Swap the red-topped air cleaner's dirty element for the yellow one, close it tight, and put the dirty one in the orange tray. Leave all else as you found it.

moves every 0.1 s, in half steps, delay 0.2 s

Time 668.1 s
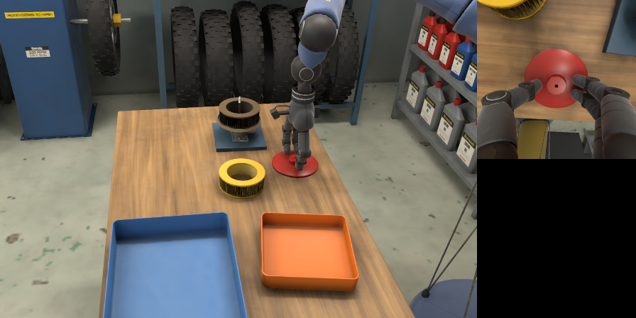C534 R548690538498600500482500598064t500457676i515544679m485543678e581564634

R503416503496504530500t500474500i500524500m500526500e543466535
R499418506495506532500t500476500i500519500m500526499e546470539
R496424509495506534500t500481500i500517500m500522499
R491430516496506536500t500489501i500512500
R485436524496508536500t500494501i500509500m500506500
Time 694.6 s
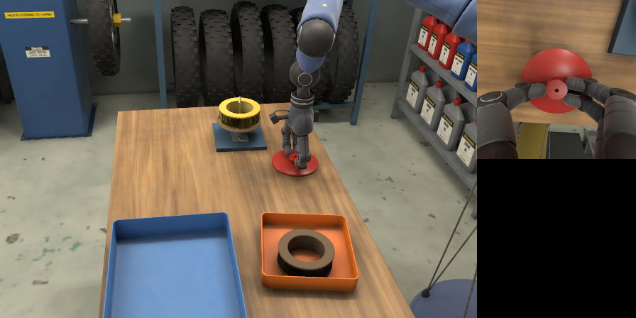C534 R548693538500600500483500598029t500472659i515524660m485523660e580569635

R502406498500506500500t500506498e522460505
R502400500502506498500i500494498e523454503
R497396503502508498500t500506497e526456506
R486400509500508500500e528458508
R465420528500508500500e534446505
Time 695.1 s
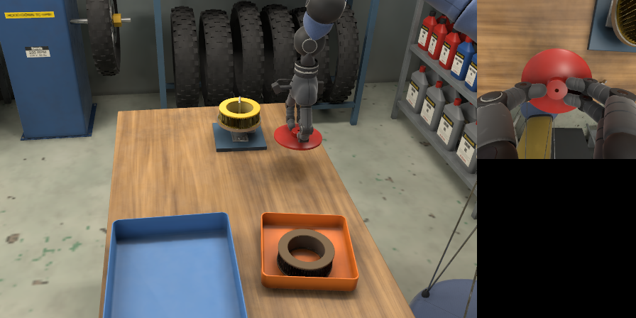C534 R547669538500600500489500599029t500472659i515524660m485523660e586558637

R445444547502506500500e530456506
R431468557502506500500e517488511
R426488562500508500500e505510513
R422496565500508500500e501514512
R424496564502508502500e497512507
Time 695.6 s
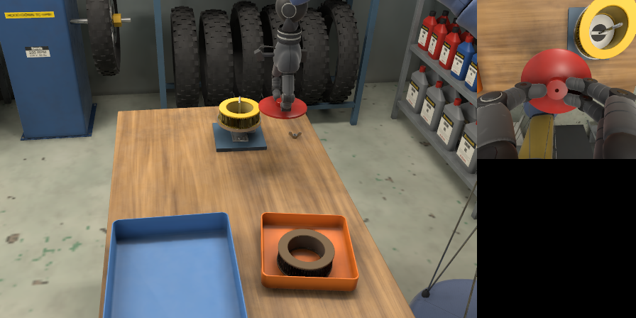C534 R532656551500600499496501600029t500473658i515524660m485523660e592551640

R428496563502508502500e495512503
R429496559502508502500e492512500
R438498553e491512498
R450504544502504502500e491510496
R469514527
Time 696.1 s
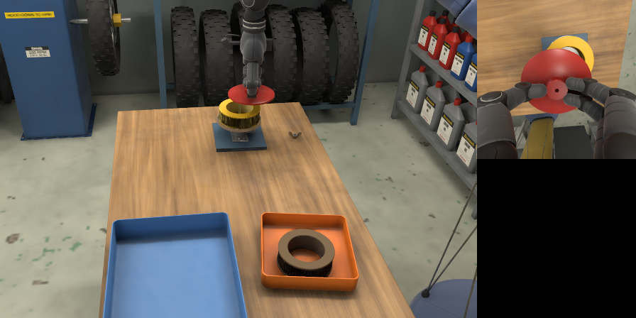C534 R512656567501600499502500600029t500473658i515524660m485523660e591553641

R486520511
R498514502
R502502500
hold
R503496497500502502500
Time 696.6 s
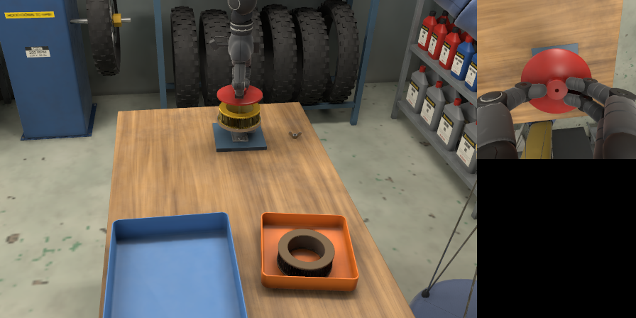C534 R507660571501600500503500600029t500473658i515524660m485523660e590555640

hold
hold
R502498500
hold
R502502500
R504506499
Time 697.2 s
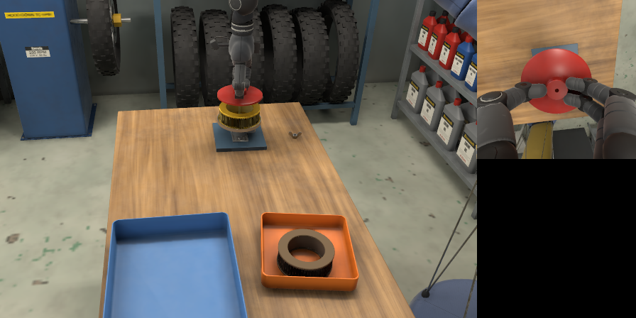C534 R507661571500600500504500600029t500473658i515524660m485523660e590555641

R504510499
R502512498
R502516498
R503518497
R504518499
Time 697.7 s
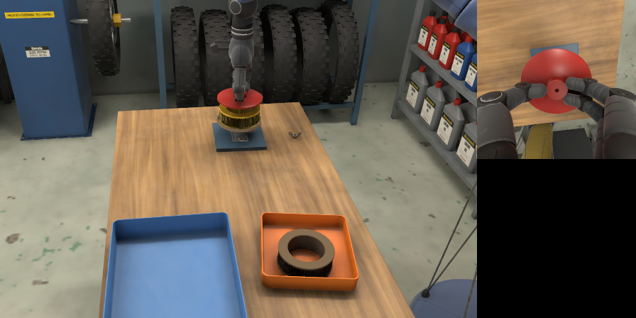C534 R507664571500600500504500600029t500473658i515524660m485523660e589557641

R502518500
R502514500
R502510498
R503504497
R503502497
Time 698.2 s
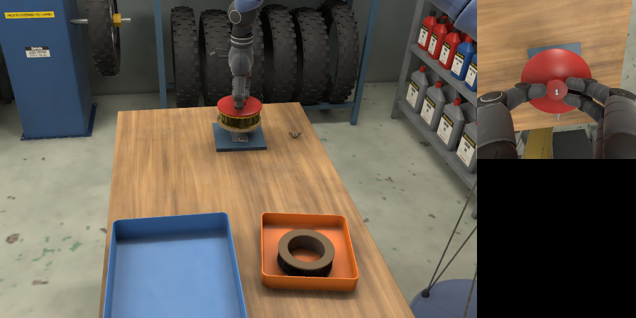C534 R507670571500600500504500600029t500473658i515524660m485523660e588560642

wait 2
Rt500504499i500495498m500496499
R502498500t500501500i500498500m500499500
Rt500499500i500501500m500501500
Rt500498500i500502500m500502500
Rt500497500i500504500m500504500
Rt500496500i500505500m500505500
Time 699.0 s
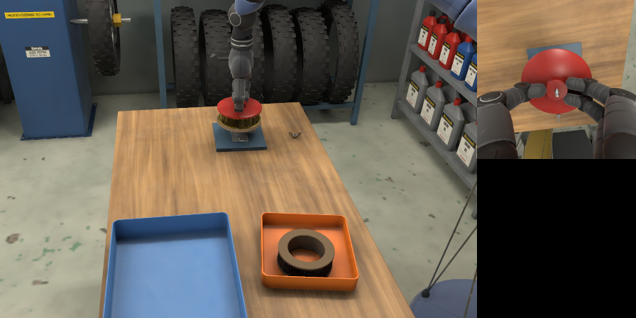C534 R507671571500600500504500600031t500471659i515525660m485524660e588560642

Rt500492502i500509500m500509500
Rt500495500
hold
hold
Rm500501500
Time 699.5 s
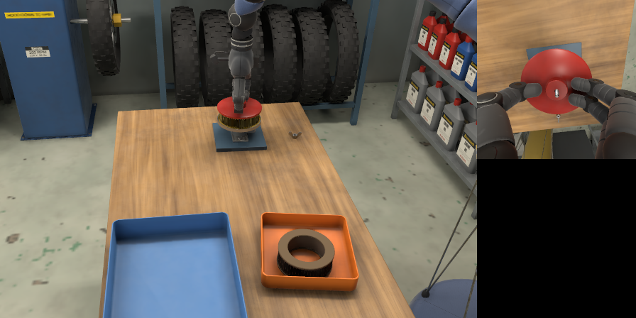C534 R507671571500600500504500600048t500464659i515535661m485534660e588560642

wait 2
R503470497500498500500e503488497
R508444498t500504500i500496500m500496500e512476497
R531438499500496500500t500512500i500488500m500489500e522480514
R560454501500496500500t500501500i500499499m500499499e531488530
R587476503500496500500t500503500i500497500m500498500e539498547
R603492503t500503500i500495500m500496500e541510554
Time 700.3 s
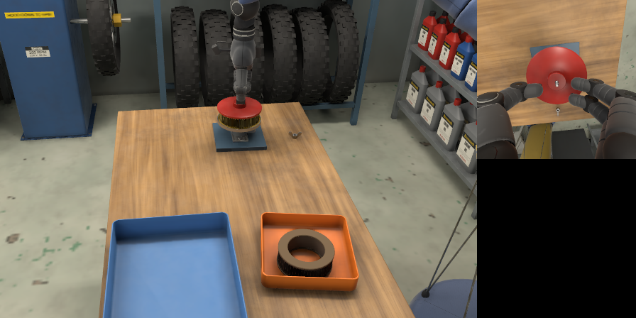C534 R511661571500600500502500600035t500470659i515528661m485528660e593555645

R609502502500496498500t500504500i500495500m500495500e541518556
R607508503500496498500t500504500i500495500m500495500e539522553
R603526501500496498500t500500499i500499499m500499499e533528548
R590546500t500502499i500497499m500498499
R566572500t500499500i500499500m500499500
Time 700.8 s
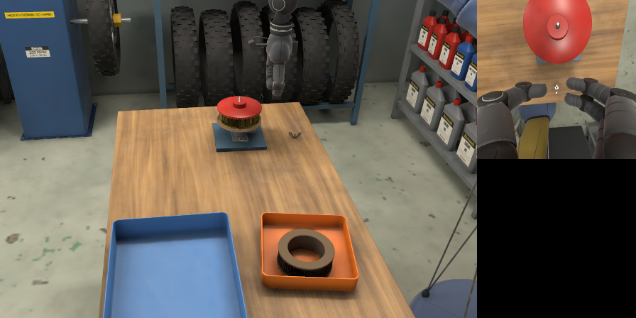C534 R538661573499600500499500600028t500473659i515524660m485524660e605559660

R541588499t500501500i500497500m500498500
R520590500t500501501i500500501m500500501e485540505
R508578500t500502500i500499500m500499500
R504558499500498500500i500501500m500500501
R504540499i500501500
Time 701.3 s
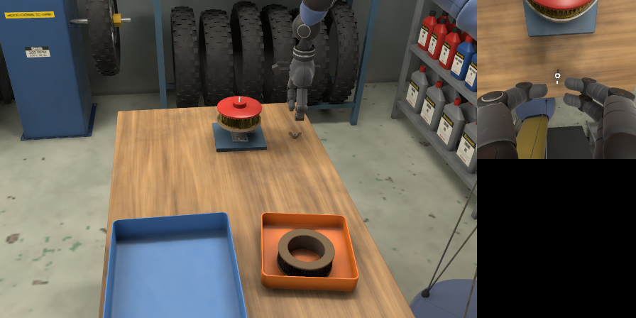C534 R550683573500600500498500600026t500474659i515522660m485523660e603569663

R502520500
hold
hold
hold
R503522497t500501500
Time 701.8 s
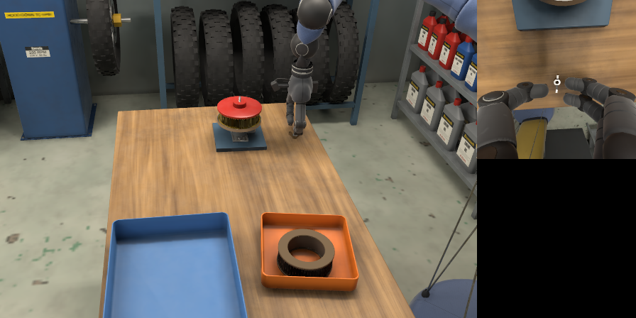C534 R551690574500600500497500600025t500475658i515523660m485523660e602572663

R504546499
R502546502
R502530500
R504512499
hold
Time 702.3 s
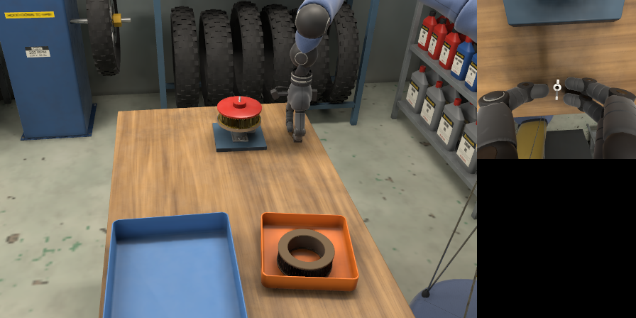C534 R551699574500600500497500600024t500476658i515523660m485523660e599576663

Rt500504500i500495500m500495500
hold
hold
Rt500503501i500496501m500496501
Ri500496501m500496501
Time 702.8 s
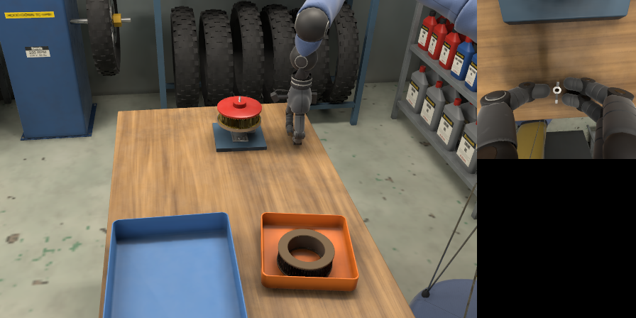C534 R551700574500600500497500600017t500480658i515519659m485519659e599576663

Rt500503501i500496501m500496501
Rt500504500i500495500m500495500
Rt500504500i500495500m500495500
Rt500501500i500495500m500495500
Rt500500499i500499499m500500499
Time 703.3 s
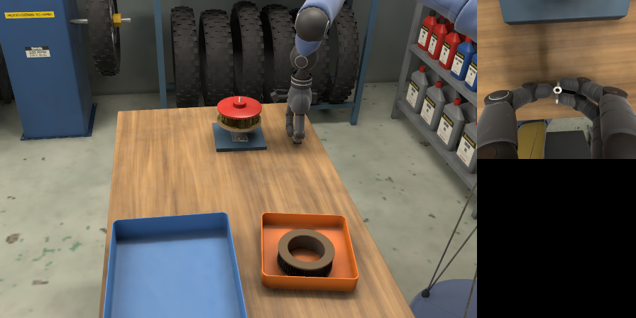C534 R551699574500600500497500600007t500484659i515513660m485513660e599576663

Rt500502498i500499498m500499498
Ri500499499m500500499
Rt500503499i500498500m500498500
hold
hold
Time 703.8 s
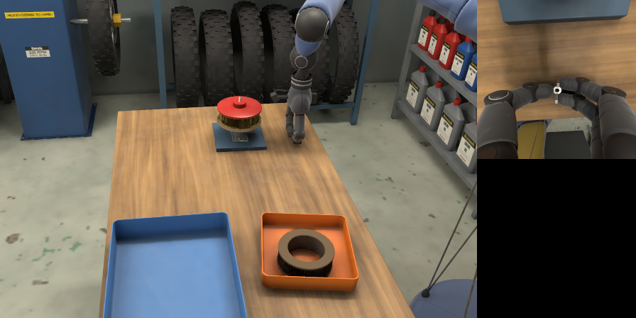C534 R551700574500600500497500600006t500484658i515512659m485512659e599576663

hold
R503488497
R503474497500498500500
R502456500500494500500
R502444500500492500500
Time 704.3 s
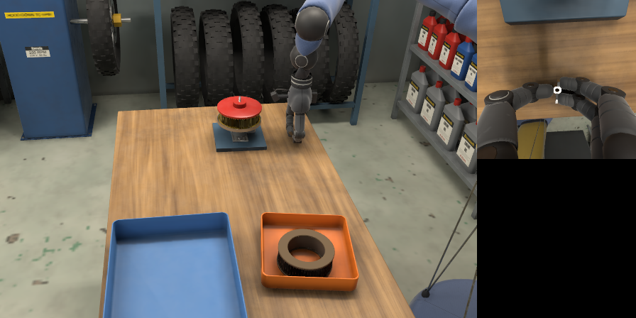C534 R551697573500600500497500600006t500484658i515513660m485512660e600576663

R502430498500492500500t500503499i500497498
R502418498500490500500
R502406498502488500500
R495398497502486500500e516462496
R476400495500484498500e509454486
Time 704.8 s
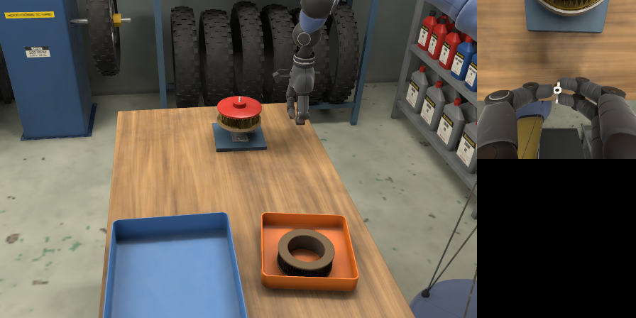C534 R551678574499600500488500599005t500484658i515512660m485512660e605570665

R456408496500484498500e499454476
R429432495502486500500e486446458
R410458493502486500500e475442442
R400480494502486500500e464460438
R400492494500486502500e459480444
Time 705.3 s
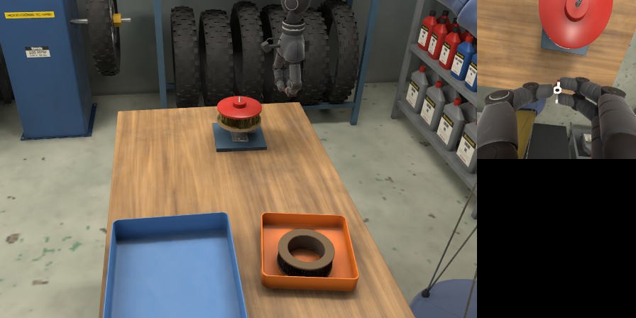C534 R536658573500600500474500597005t500484658i515512660m485512660e604555656

R409498496500486502500
R417498496500488502500
R433502495501490504500
R448508495501492504500
R471516498
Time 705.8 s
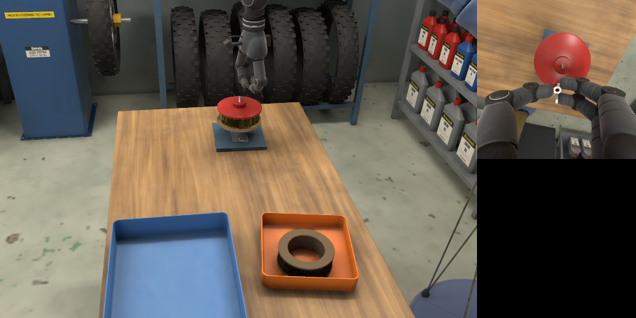C534 R512658571501600500463501593005t500484658i515512660m485512660e593552642

R489520498
R500514500
hold
hold
hold
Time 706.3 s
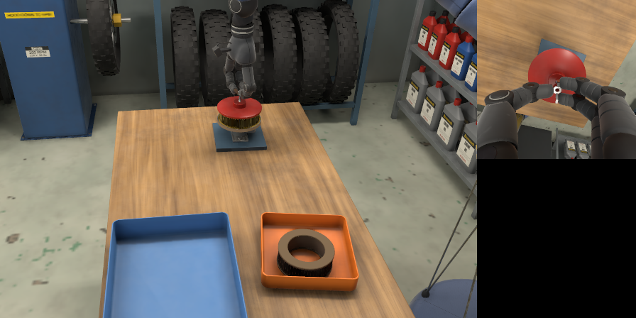C534 R508662571500600500461500592005t500484658i515512660m485512660e591554640

R502500498i500497499m500497498
R503502497
R504504499
R504502499
R502504500m500498499
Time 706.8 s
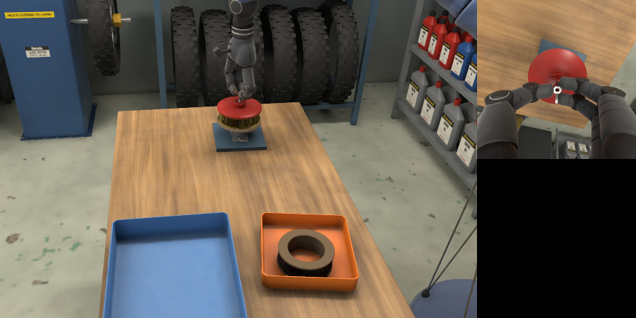C534 R508663571500600500461500592005t500484658i515512660m485511660e590554640

R502506498t500502500i500498499
R502506500e495504497
R504504499e497502497
R503504497
R503504497
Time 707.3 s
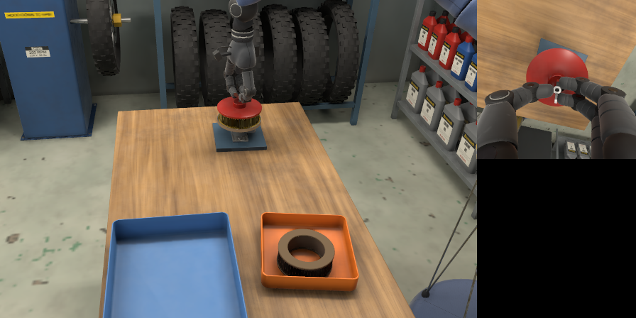C534 R508665571500600500461500592006t500484659i515512660m485511660e590554640

R502502500
hold
hold
hold
Rt500501499i500499499m500499500
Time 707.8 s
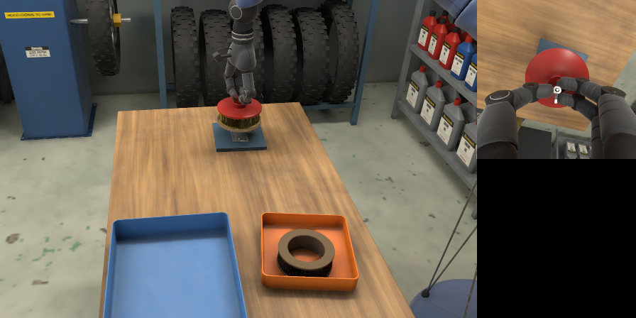C534 R508666571500600500461500592006t500484659i515512660m485511660e590555640

Rt500500501i500499500m500499500
R503496497t500498500i500501500m500502500
Rt500497500i500503500m500503500
Rt500496499i500504499m500504499
Rt500493500i500509500m500509500
Rt500486501i500516500m500516500
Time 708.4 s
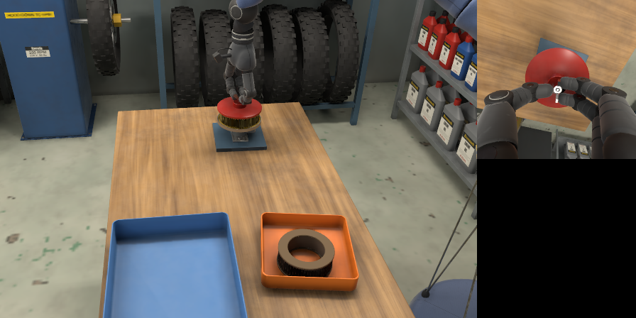C534 R508666571500600500461500592010t500481659i515515661m485514660e590555640

Rt500483504i500522507m500522507
Rt500482512i500520516m500521516
Rt500483516m500514515
hold
Ri500504504m500505504
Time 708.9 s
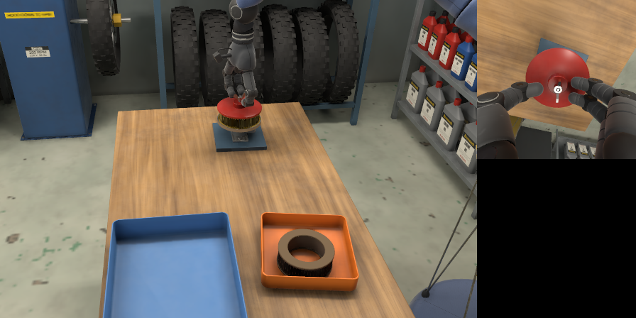C534 R508666571500600500461500592058t500460668i515541672m485540671e590555640

Rt500497502
Rt500498500
Rt500501499
hold
hold
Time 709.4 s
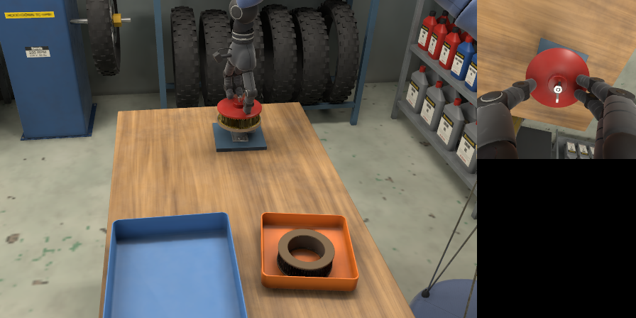C534 R508666571500600500461500592072t500452677i515546678m485546678e590555640

hold
R502494500
R500492502
R500488502
R501486504
R499482506
R498480509
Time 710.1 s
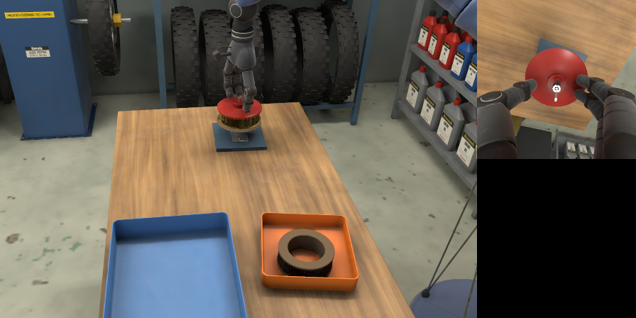C534 R507665572500600500461500592072t500452677i515546678m485546678e591554641

R496478511
R495482515
R497486513
hold
hold
